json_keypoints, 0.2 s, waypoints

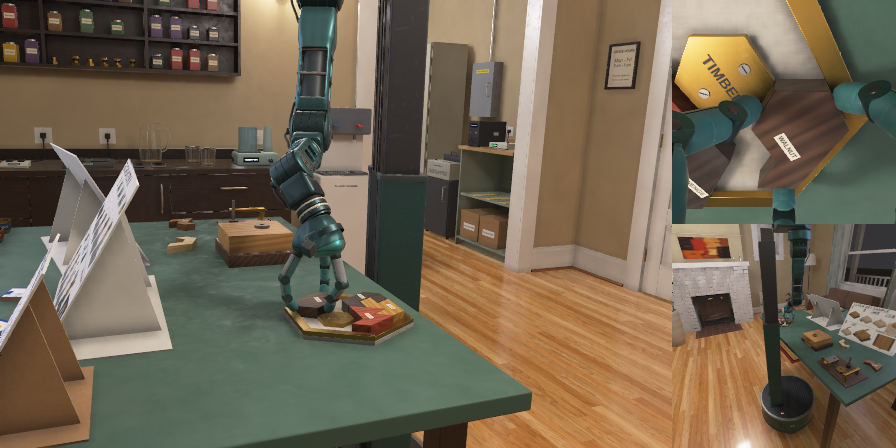R 91 415 34, 0 1 -100, 72 -69 -1, 74, tips 0 -26 153, 39 22 153, -56 32 153. Base. Camera 145 1429 386, -8 -98 -20, -100 8 3
{"arm": {"points": [91.1, 414.3, 153.6, 57.4, 447.9, 33.9, 125.3, 382.9, 33.4], "thumb": [0.0, -26.2, 153.4], "index": [38.8, 22.4, 152.8], "middle": [-56.2, 32.4, 152.8]}, "base": [0.0, 0.0, 0.000]}

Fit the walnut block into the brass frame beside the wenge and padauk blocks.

{"arm": {"points": [91.1, 414.2, 154.0, 53.5, 451.6, 34.2, 129.2, 379.1, 33.7], "thumb": [0.0, -31.2, 151.9], "index": [45.9, 25.9, 152.8], "middle": [-61.7, 35.4, 152.3]}, "base": [0.2, 0.0, 0.001]}
